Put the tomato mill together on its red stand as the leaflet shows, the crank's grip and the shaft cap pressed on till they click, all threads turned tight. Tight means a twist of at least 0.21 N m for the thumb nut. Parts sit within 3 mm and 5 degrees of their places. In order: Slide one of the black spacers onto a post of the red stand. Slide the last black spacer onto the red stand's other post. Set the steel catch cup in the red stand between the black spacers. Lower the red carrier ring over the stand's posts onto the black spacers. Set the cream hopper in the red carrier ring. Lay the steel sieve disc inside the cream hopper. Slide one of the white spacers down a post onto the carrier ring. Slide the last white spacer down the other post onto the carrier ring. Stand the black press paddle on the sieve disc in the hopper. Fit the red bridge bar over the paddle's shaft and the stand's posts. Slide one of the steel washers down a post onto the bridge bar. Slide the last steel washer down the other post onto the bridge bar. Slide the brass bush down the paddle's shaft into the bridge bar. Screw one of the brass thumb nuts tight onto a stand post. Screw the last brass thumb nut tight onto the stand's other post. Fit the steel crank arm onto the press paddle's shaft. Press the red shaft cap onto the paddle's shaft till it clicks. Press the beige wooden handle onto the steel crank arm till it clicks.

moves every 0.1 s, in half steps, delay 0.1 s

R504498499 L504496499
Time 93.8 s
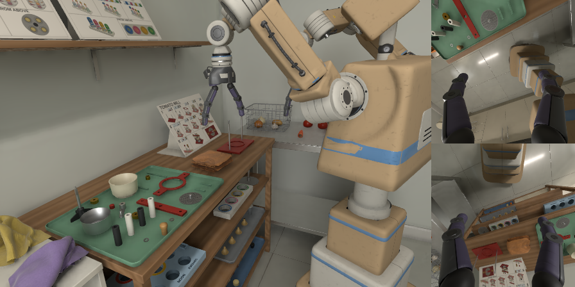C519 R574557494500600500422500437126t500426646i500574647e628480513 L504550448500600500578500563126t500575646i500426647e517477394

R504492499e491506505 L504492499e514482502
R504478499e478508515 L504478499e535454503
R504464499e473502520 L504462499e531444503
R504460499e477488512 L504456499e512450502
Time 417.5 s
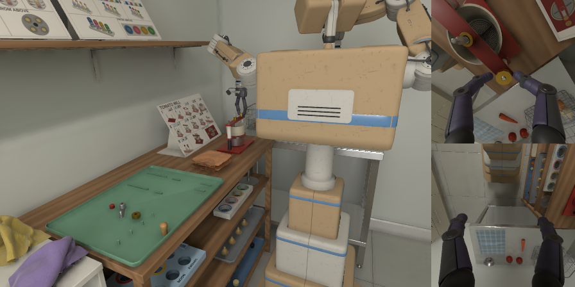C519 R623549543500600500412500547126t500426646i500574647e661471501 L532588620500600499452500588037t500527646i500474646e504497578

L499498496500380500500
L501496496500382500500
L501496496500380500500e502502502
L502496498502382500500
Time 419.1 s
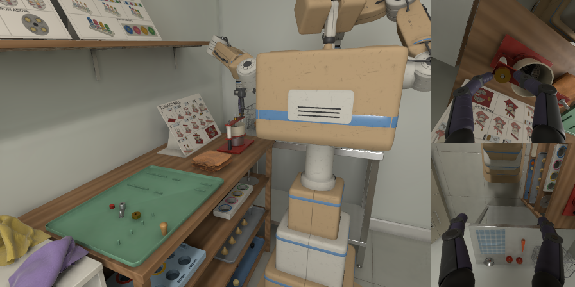C519 R622549543500600500412500547126t500426646i500574647e661471501 L532588620499600500506500400036t500527646i500474646e503498578

Lt500494500
Lt500495500i500505500
Lt500495500i500499500
Lt500497499i500504499
Lt500491496i500514495
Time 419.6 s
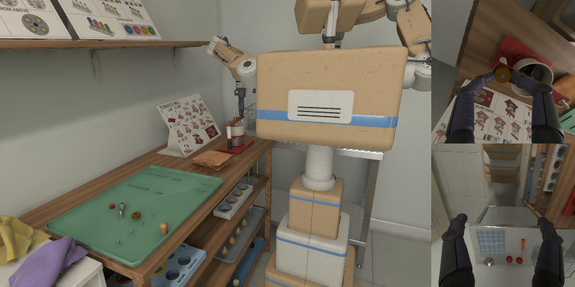C519 R623549543500600500412500547126t500426646i500574647e661471501 L532588620499600500506500400026t500520647i500477647e503498578

Lt500486494i500523491
Lt500484493i500525490
hold
L501496496500508500500
L501496496500548500500
L501496496500590500500
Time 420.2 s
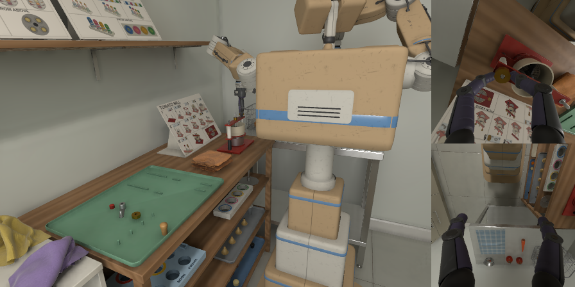C519 R622549543500600500412500547126t500426646i500574647e661471501 L532588620499600500504500400023t500519646i500480646e503498578

L501496496500614500500
L501496496500618500500
L501496496500620500500
L501496494498618500500
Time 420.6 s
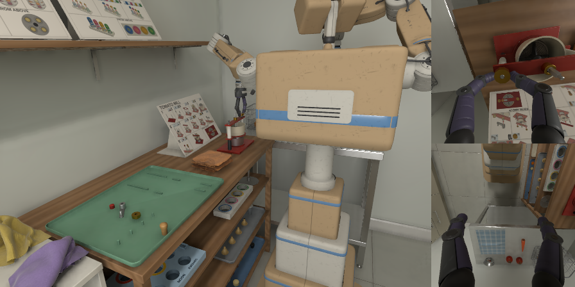C519 R622549543500600500412500547126t500426646i500574647e661471501 L532588620500600501436500423023t500519645i500479646e504495577

L501496494498616500500
L501496494498620500500
L501496492500618500500
L499496492500616500500
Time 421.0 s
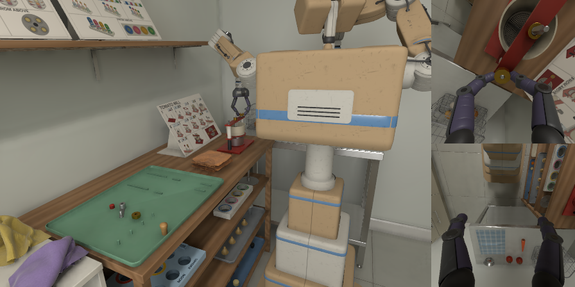C519 R623549543500600500412500547126t500426646i500574647e661471501 L532588621500600500400500499023t500519645i500479646e507492577

L499496492500616500500
L499496492500616502500e515494504
L499496492500618502500e511498504
L497496492498618500500e507502505
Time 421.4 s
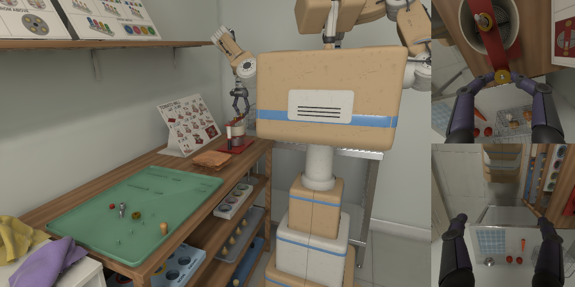C519 R623549543500600500412500547126t500426646i500574647e661471501 L533588621501600501433500575023t500519645i500480646e509488576

L497496492498616500500e505506505
L495496493500618502500e507504505
L495496493500616502500e507502503
L495496495500616502500e507502505
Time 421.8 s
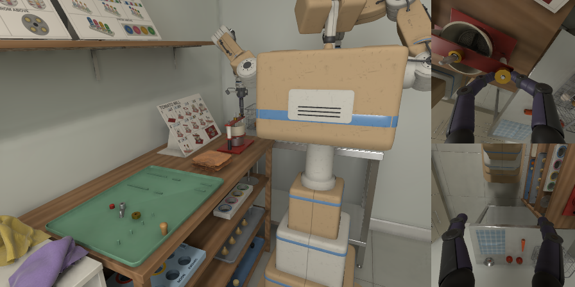C519 R623549543500600500412500547126t500426646i500574647e661471501 L533588620501600500514500599023t500520646i500481646e510488576

L495496497500618500500e507502505
L495496497500618500500e505504505
L495496497500618500500e507504503
L495496497500618502500i500521491e507504503
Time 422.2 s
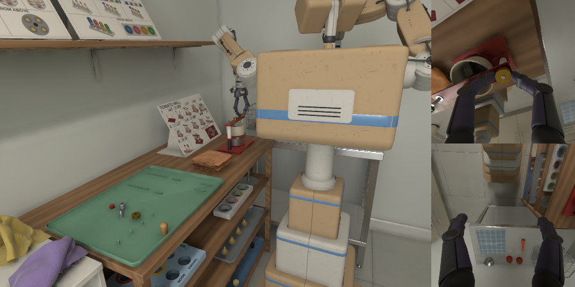C519 R623549543500600500412500547126t500426646i500574647e661471501 L533588620501600499583500555023t500520646i500481646e510488576

L497496496500616502500e503506506
L498496498500618500500
L498496498500614500500
L500496498500608500500
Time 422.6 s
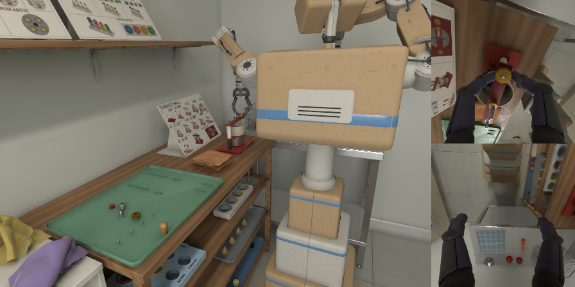C519 R622549543500600500412500547126t500426646i500574647e661471501 L532588620500600499596500473023t500520646i500481646e510488576

L500496498500568500500e510498500
L500496498500528500500
hold
hold
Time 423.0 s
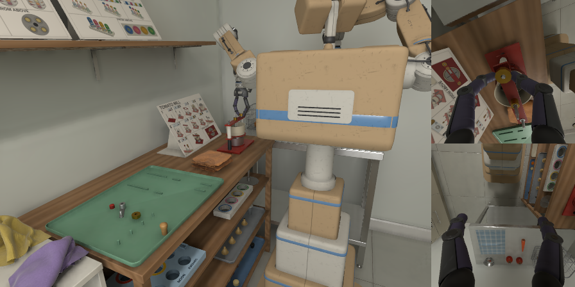C519 R623549543500600500412500547126t500426646i500574647e661471501 L532588620500600499570500429023t500520646i500481646e512487576

Lt500487495i500516494
Lt500495499i500506499
Lt500501500i500499500
Lt500503500i500497500
Lt500505500i500495500
hold
Li500497500
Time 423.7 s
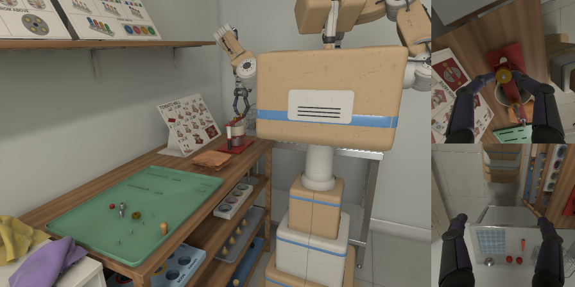C519 R622549543500600500412500547126t500426646i500574647e661471501 L532588620500600499570500429030t500524646i500478646e512487576

Li500498500
L501496496502492500500
L501496496502454500500i500499500
L501496496500412500500i500499500
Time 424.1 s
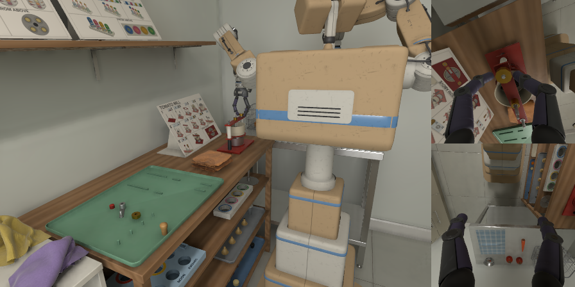C519 R623549543500600500412500547126t500426646i500574647e661471501 L532588620500600500571500430035t500526646i500475646e512487576

L501496496500390500500t500501500
L499498496500384500500
L499498496500384500500
L501496496500384500500
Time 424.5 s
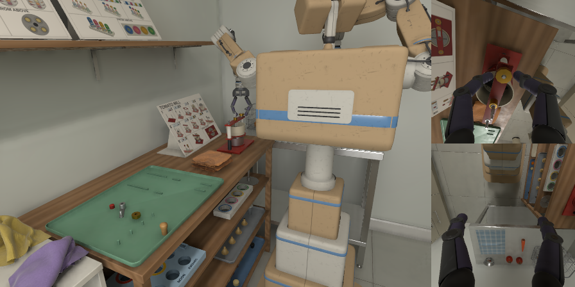C519 R623549543500600500412500547126t500426646i500574647e661471501 L532588620500600500600500494037t500527646i500474646e509489576

L501496496500386502500e489522508
L502496498500388502500
L502498498500386500500
L501498496500386500500
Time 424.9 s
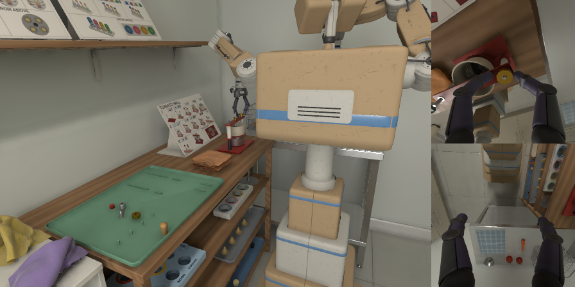C519 R623549543500600500412500547126t500426646i500574647e661471501 L532588620500600500570500571037t500527646i500474646e506493577

L499498496500384500500
L499496496500386500500
L501496496500384500500
L502496498500384502500
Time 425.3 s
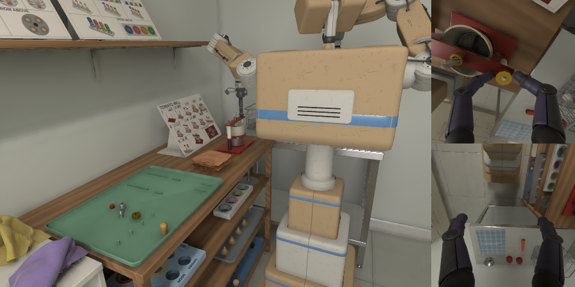C519 R622549543500600500412500547126t500426646i500574647e661471501 L532588620501600500495501600037t500527646i500474646e504496578

L502496498500386502500
L501496496500386500500e502502502
L501496496502386500500
L501496496502384500500
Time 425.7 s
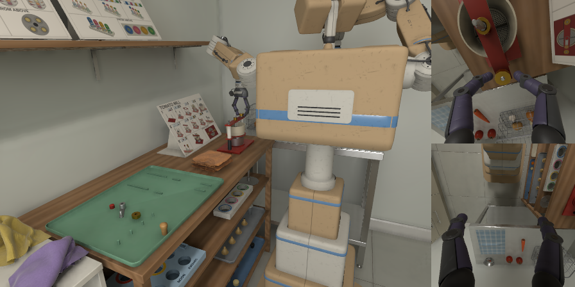C519 R623549543500600500412500547126t500426646i500574647e661471501 L532588620500600500422500563037t500527646i500474646e503498578

L499498496500386500500e505500503
L499498496500384500500
L502496498500386500500e509496503
L501496496500386500500
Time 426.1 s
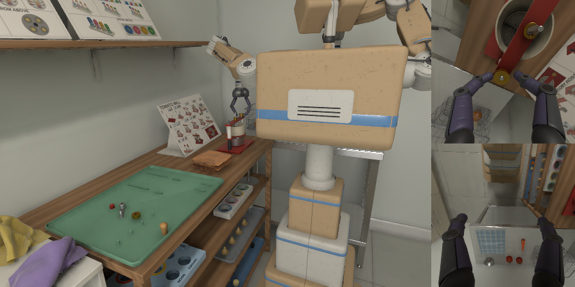C519 R622549543500600500412500547126t500426646i500574647e661471501 L532588620500600500401500484037t500527646i500474646e503498578

L502494498502386500500e506498501
L499498496502390500500
L501496496500430500500
L501496496500474500500
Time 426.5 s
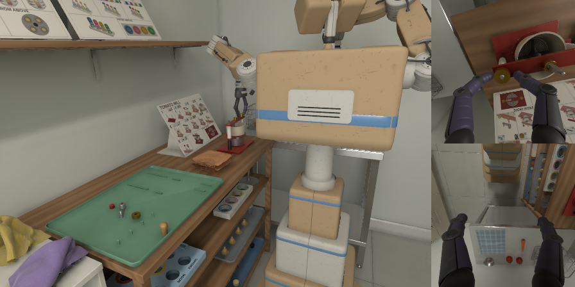C519 R623549543500600500412500547126t500426646i500574647e661471501 L532588620500600501445500417037t500527646i500474646e503498578

L502496498
hold
Lt500495500i500505500
hold
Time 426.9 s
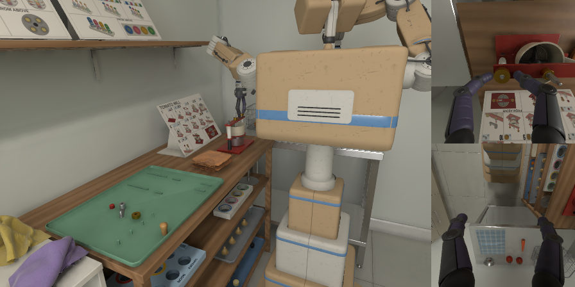C519 R623549543500600500412500547126t500426646i500574647e661471501 L532588620500600501455500411037t500527646i500474646e503498578

Lt500495500
Lt500495500i500499500
Lt500495500i500499500
Lt500495500
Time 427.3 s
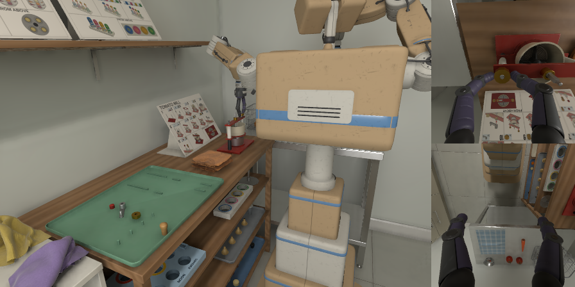C519 R623549543500600500412500547126t500426646i500574647e661471501 L532588620500600500454500411027t500520646i500476647e503498578

Lt500498499i500504499
Lt500495498i500510498
Lt500492497i500514496
Lt500492497
Lt500490496i500513496
hold
L501496496500508500500t500491497
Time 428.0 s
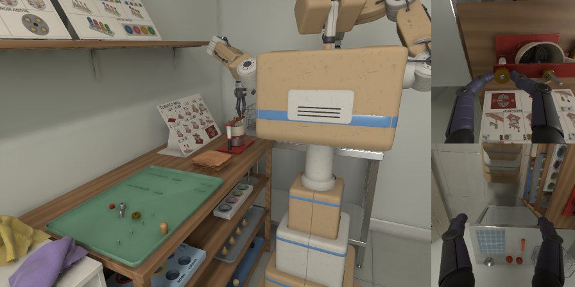C519 R623549543500600500412500547126t500426646i500574647e661471501 L532588620500600500454500411024t500518646i500478646e503498578

L501496496500546500500
L501496496500588500500
L501496496500612500500
L501496496500618500500
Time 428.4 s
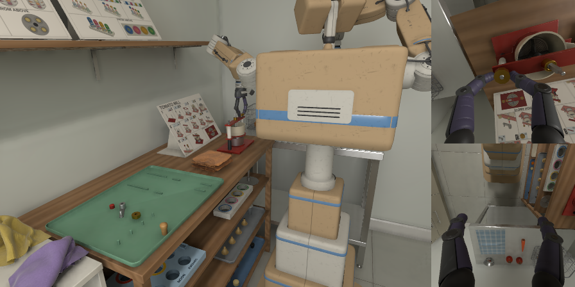C519 R622549543500600500412500547126t500426646i500574647e661471501 L532588620500600501429500429024t500518646i500478646e503497578

L501496496500616500500
L501496496500616500500
L501496494498616500500
L501496494498616500500
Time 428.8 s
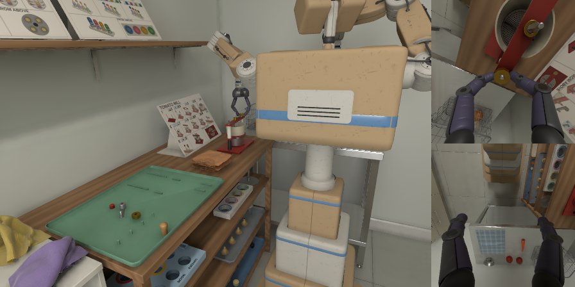C519 R623549543500600500412500547126t500426646i500574647e661471501 L532588621501600501400501507024t500518646i500478646e505493577

L501496494500616500500
L499496492500616500500
L499496492500616500500
L499498492500616502500e512494502
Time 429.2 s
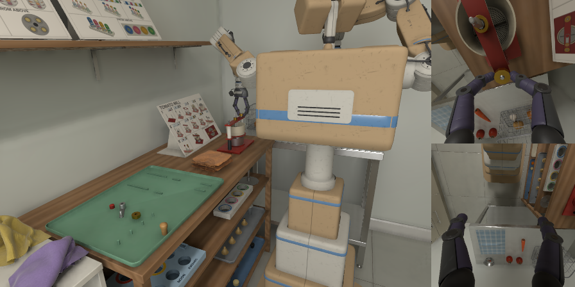C519 R623549543500600500412500547126t500426646i500574647e661471501 L532588621501600500438501578024t500519646i500479646e508490576

L499498492500614502500e509500505
L497498492500614500500e505504505
L497498494498614500500e505506505
L497498494498616500500e505504503
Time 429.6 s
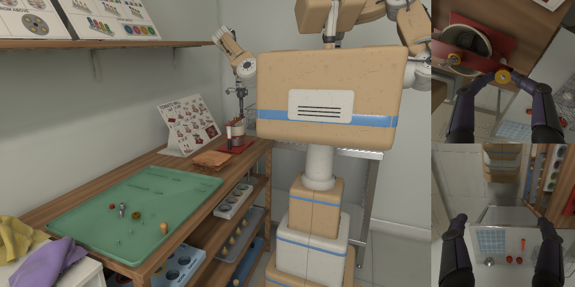C519 R623549543500600500412500547126t500426646i500574647e661471501 L533588621501600500517500599024t500520646i500480646e510488576

L497498494500616502500e505504503
L495498495500614502500e503504504
L495498495500616500500e503504504
L495498495500616500500e505502503
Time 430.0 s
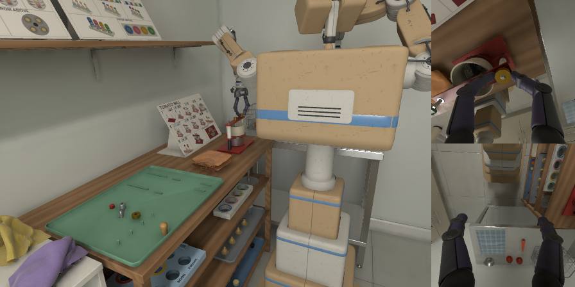C519 R623549543500600500412500547126t500426646i500574647e661471501 L533588620500600500585500553024t500520646i500480646e510489576

L497498496500614502500e507502503
L497498496500616502500e505504505
L497498496500614500500
L497498496500608500500
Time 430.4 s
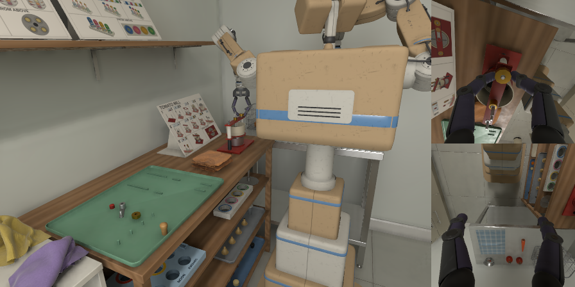C519 R623549543500600500412500547126t500426646i500574647e661471501 L533588620500600500596500472024t500520646i500480646e510489576

L497496496500570502500e512496502
L497496496500526502500
hold
L497498496500500500500
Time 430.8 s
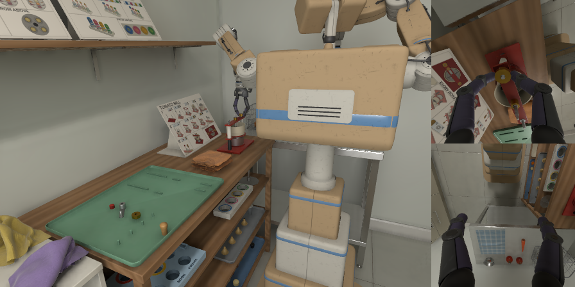C519 R623549543500600500412500547126t500426646i500574647e661471501 L532588620500600500569500428024t500520646i500480646e511487576

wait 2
Lt500492498i500508498
Lt500497499i500503499
Lt500501500i500499500
Lt500503500i500497500
Lt500505500i500495500
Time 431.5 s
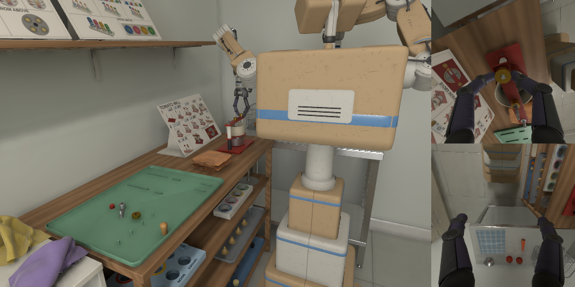C519 R623549543500600500412500547126t500426646i500574647e661471501 L532588620500600500569500428026t500521647i500479646e511487576

Lt500506499i500494500
L502496498i500497500
Lt500502500
L501496496500492500500
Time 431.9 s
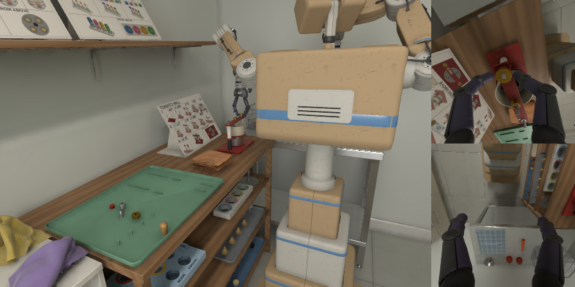C519 R622549543500600500412500547126t500426646i500574647e661471501 L532589620500600500569500428037t500527646i500474647e511487576

L501496496500452500500t500499500
L501496496500412500500
L502496498500388500500
L500496498500384500500
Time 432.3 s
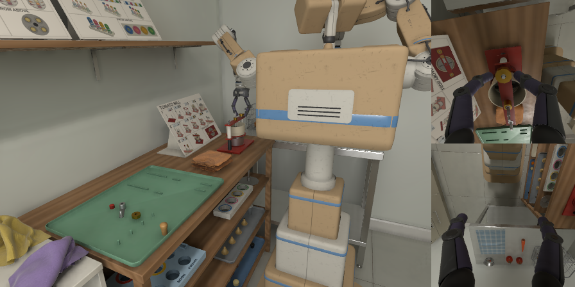C519 R623549543500600500412500547126t500426646i500574647e661471501 L532588620500600500589500454037t500527646i500474647e510488576

L502496498500384502500
L501498496500386502500
L501498496500384500500e487524506
L499496496502382500500
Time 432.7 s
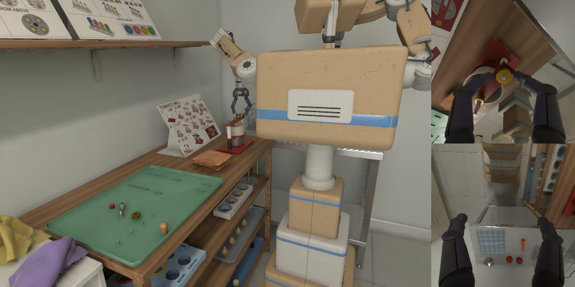C519 R623549543500600500412500547126t500426646i500574647e661471501 L532589620500600499594501535037t500527646i500474647e508492577

L499496496500386502500
L501496496500384502500
L504496497500386500500
L501498496500384500500e491522505
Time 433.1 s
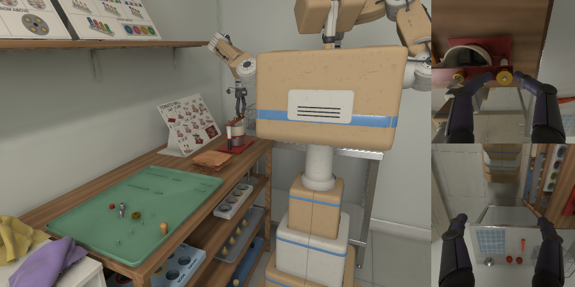C519 R622549543500600500412500547126t500426646i500574647e661471501 L532588620500600499537501593037t500527646i500474647e505495578

L499498496500386500500
L499496496500384500500e500504502
L502496498500386500500
L504496497500386502500e507500503
